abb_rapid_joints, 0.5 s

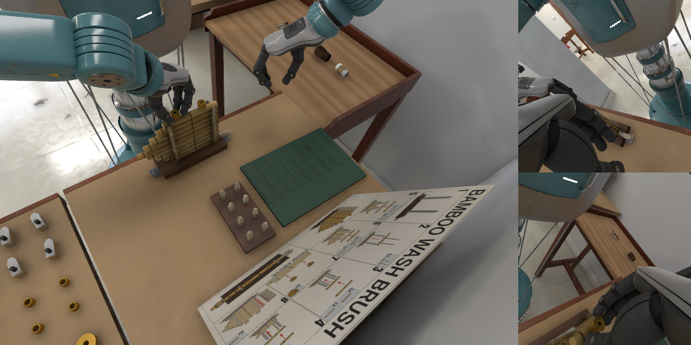R joints 92 28 -100 98 115 -54 -55, 397 -21 160, 0 -1 -100, -40 92 -1, 19, tips 15 30 124, 23 64 125, 6 64 126. L joints 97 46 -103 87 129 -74 -88, 445 199 183, 0 1 -100, 50 87 0, 24, tips 15 -28 124, 24 -66 125, 6 -66 125. Torso joints 339. Base. Camera 802 -163 586, -39 39 -84, 60 80 9
T_ROB_R: MoveAbsJ [91.9,27.9,-100.4,97.9,114.8,-53.9,-55.1], vmax, fine, tool0;
T_ROB_R: g_MoveTo 19.0;
T_ROB_R: Set_thumb [15.2,29.6,124.0];
T_ROB_R: Set_index [23.5,63.7,125.2];
T_ROB_R: Set_middle [6.4,63.6,125.6];
T_ROB_L: MoveAbsJ [96.6,46.0,-102.6,87.1,128.9,-74.2,-88.4], vmax, fine, tool0;
T_ROB_L: g_MoveTo 23.6;
T_ROB_L: Set_thumb [15.0,-27.8,124.0];
T_ROB_L: Set_index [24.1,-66.5,125.0];
T_ROB_L: Set_middle [6.1,-66.3,125.0];
Set_torso [339.2];
Set_base [0.0,0.0,0.0];

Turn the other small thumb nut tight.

T_ROB_R: MoveAbsJ [89.9,6.2,-97.8,70.1,121.1,-94.9,-113.7], vmax, fine, tool0;
T_ROB_R: g_MoveTo 18.8;
T_ROB_R: Set_thumb [15.3,30.0,124.0];
T_ROB_R: Set_middle [6.4,63.1,125.5];
T_ROB_L: MoveAbsJ [96.4,45.9,-102.6,87.0,128.9,-74.1,-88.5], vmax, fine, tool0;
T_ROB_L: g_MoveTo 23.8;
T_ROB_L: Set_thumb [15.3,-28.1,124.0];
T_ROB_L: Set_index [24.1,-65.7,125.0];
T_ROB_L: Set_middle [6.0,-66.0,124.9];
Set_torso [340.4];
Set_base [-0.1,0.0,0.0];
